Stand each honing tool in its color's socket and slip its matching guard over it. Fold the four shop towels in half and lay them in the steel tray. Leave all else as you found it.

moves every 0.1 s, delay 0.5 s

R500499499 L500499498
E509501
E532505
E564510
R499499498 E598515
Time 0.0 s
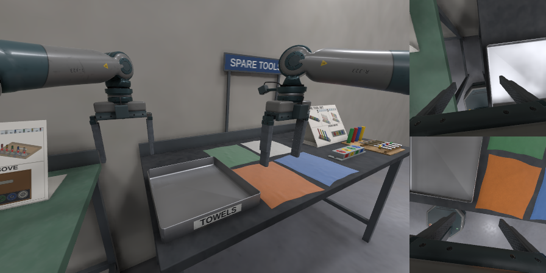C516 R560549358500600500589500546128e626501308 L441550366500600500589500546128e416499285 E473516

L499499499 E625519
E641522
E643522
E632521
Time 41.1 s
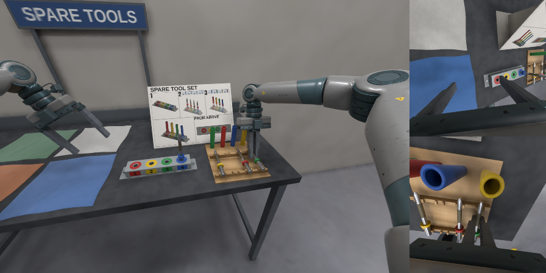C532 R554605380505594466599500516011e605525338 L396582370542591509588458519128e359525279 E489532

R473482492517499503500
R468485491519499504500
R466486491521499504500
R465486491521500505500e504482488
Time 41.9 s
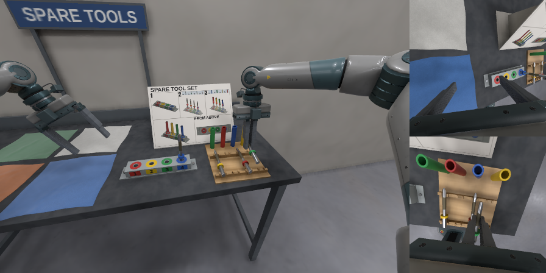C532 R545591378503599487599500517011e608515332 L396582371542591509588457519128e359525280 E489532

R464486490522499504500
R463487490521499504500
R461488490521499505500e477482499
R460490490521499505500e471482502
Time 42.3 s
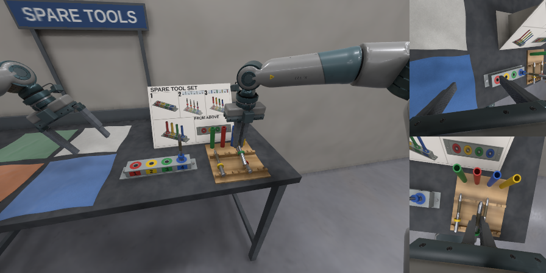C532 R533587376498599512598500518011e609508327 L396582371542591509588457519128e359525280 E489532

R459491490522498505500e465483504
R458492489522498505500
R458493489522499505500
R458493489521499505500
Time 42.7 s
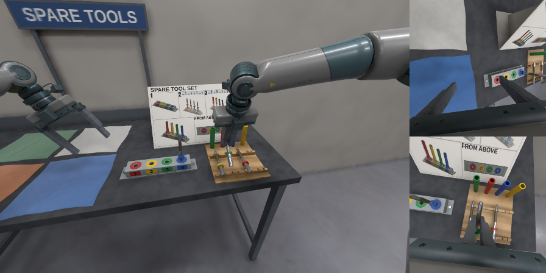C532 R521583373494593537598499518011e606502325 L396582371542591509588457519128e359525280 E489532

R457492489521499505500
R456491489521499505500
R455491490521499505500e429499510
R453492492520499504500
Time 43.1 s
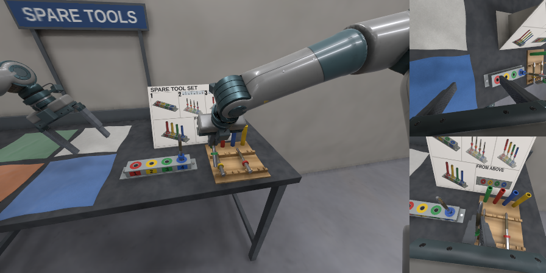C532 R508580370488580559598500520011e595495326 L396582371542591509588457519128e359525280 E489532

R452492495519499504500
R453493501516499504500
R455494507514499503500
R462496514510500502500
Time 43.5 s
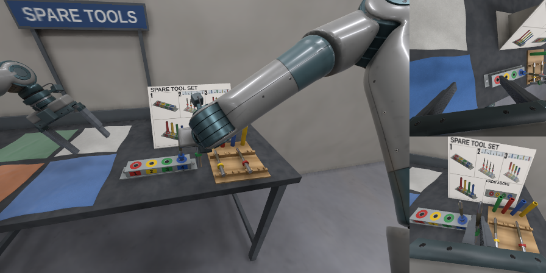C532 R493577367484563576598500520011e577493330 L396582371542591509588458519128e359525280 E489532

R468499518507500502500
R477502518
R485506517
R492508512
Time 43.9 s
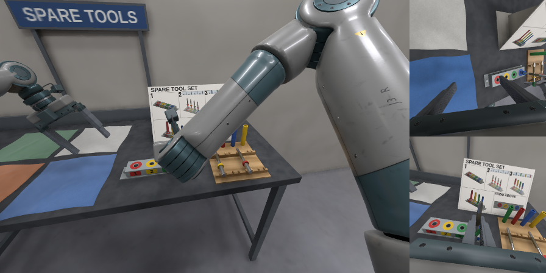C532 R477575365481544588598500521011e553494332 L396582371542590509588457519128e359525280 E489532

R496508507
R499507503
R500504500
R501502500501500500500
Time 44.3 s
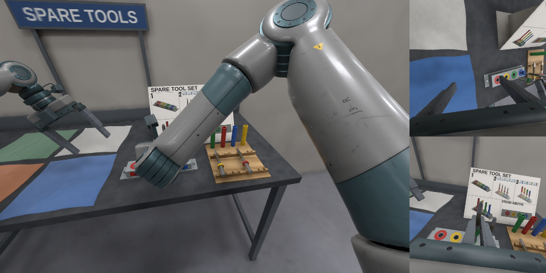C532 R466575371480535591598500521011e541499333 L397582371542590509588457519128e359525280 E489532

R501500499
hold
hold
hold
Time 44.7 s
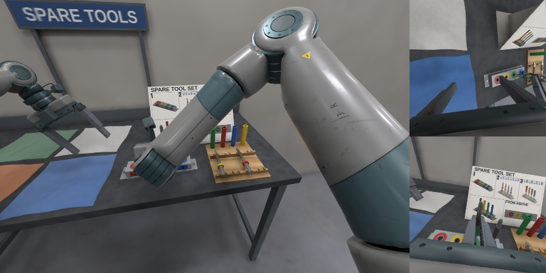C532 R463578374480535592598500521011e539502335 L397582371542591509588457519128e359525280 E489532

R502501498
R502503498
R502505498
R501506499
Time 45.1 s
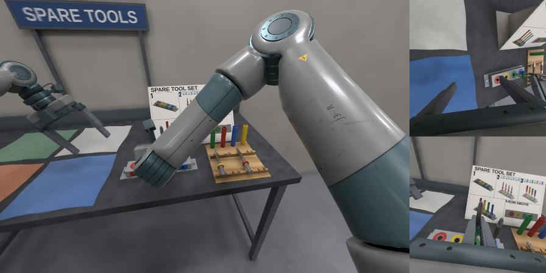C532 R463579374480534592598500521011e539503335 L397582371542590509588457519128e359525280 E489532

R501506499
R501506499e496504501
R501505499
R501497499
hold
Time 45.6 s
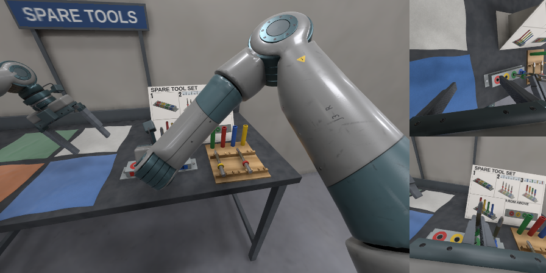C532 R463580374480534592598500521011e538503336 L397582371542590509588457519128e359525280 E489532

hold
hold
hold
hold
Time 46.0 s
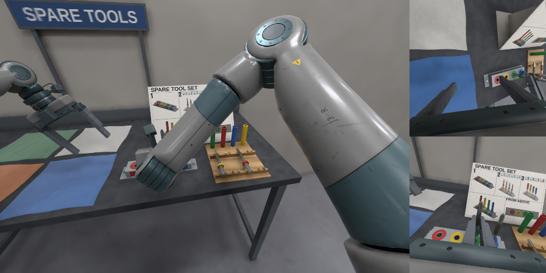C532 R463582374480534592598500521011e537504336 L397582371542591509588457519128e359525280 E489532

R501500499
R502501499
R502503500
R501505500
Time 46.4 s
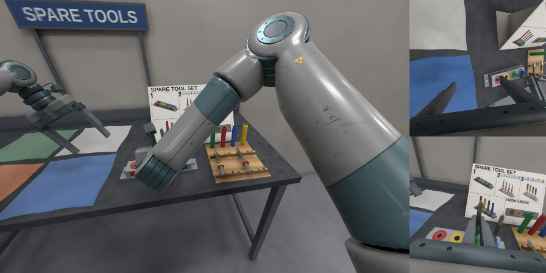C532 R463581374480534592598500521011e538503335 L397582371542590509588457519128e359525280 E489532

R501505500
R501505499
R501504499
R501504499
R501504499
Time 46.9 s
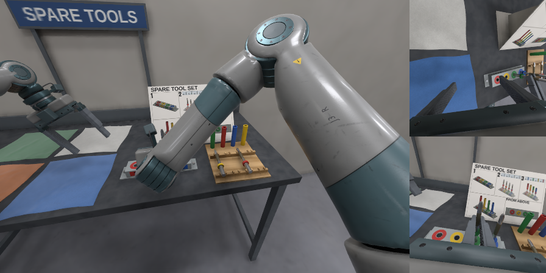C532 R463582374480534592598500521011e537504336 L397582371542590509588457519128e359525280 E489532

R501505499
R501505499
R501505499
R501505499
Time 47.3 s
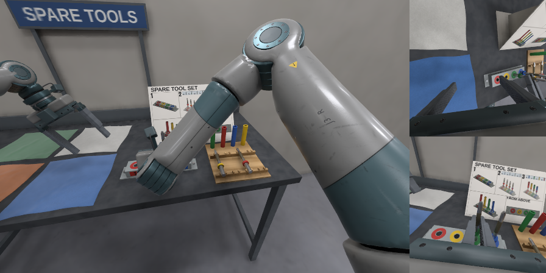C532 R463584374480534592598500521011e537505336 L397582371542590509588457519128e359525280 E489532

R501505499
R501505499
R501504499
R501503499
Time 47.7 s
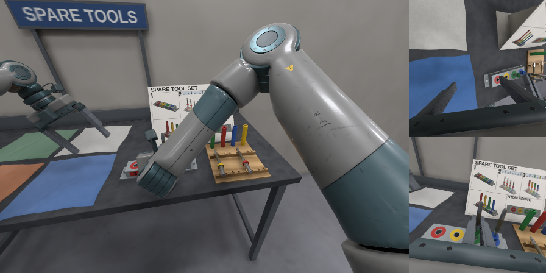C532 R463586374480534592598500521011e536507337 L397582371542590509588457519128e359525280 E489532

hold
hold
R501501500499500500513
R501500500499500500525
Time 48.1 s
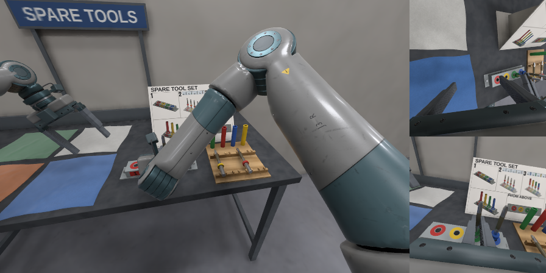C532 R463588374480534592598500521011e535509338 L397582371542590509588457519128e359525280 E489532

R501499500
hold
hold
hold
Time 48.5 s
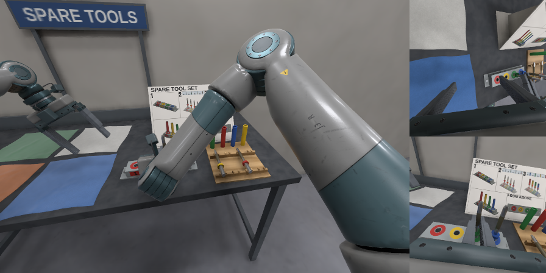C532 R463588374480534592598500521011e535509338 L397582371542590509588457519128e359525280 E489532

hold
R502498496
R503496492
R504493485
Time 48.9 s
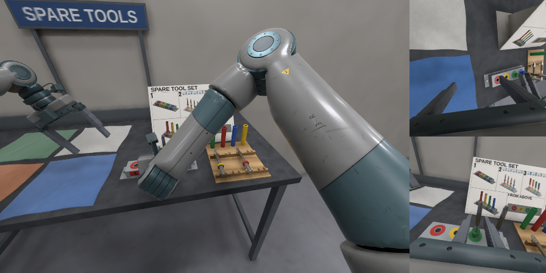C532 R463588374480535592598500521036e535509338 L397582371542590509588457519128e359525280 E489532

R506491479
R511490474498500499500
R516489473496500499500
R522488477493500498500
R528489483489500498500
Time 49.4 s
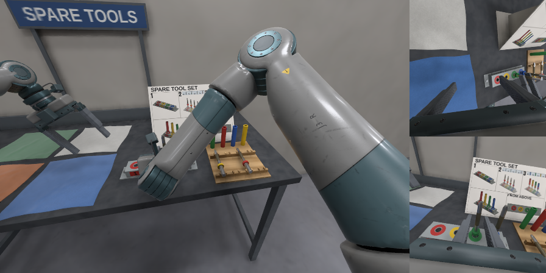C532 R463588373480534592598500521036e535508337 L397582371542590509588457519128e359525280 E489532

R534491492485500497500
R537494499482500496500
R537496504480501496500
R535499505478501496500
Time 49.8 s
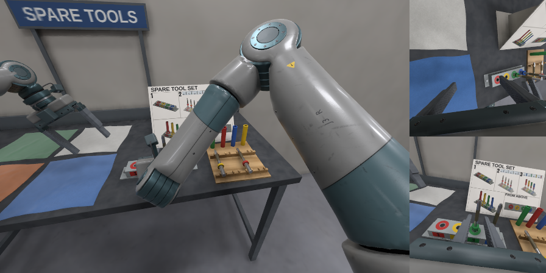C532 R466585366480536591598500522036e536505336 L397582371542590509588457519128e359525280 E489532

R532500506478501496500
R529501507478501496500
R527501508478501496500
R527501508477501496500
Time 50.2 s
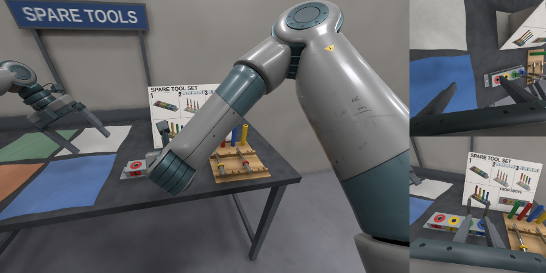C532 R476582363482550585598500522036e551499335 L397582371542590509588457519128e359525280 E489532

R527501508477501496500
R526501507477501496500e528509500
R525503508478501496500e521511503
R524504508478500496500e515514505
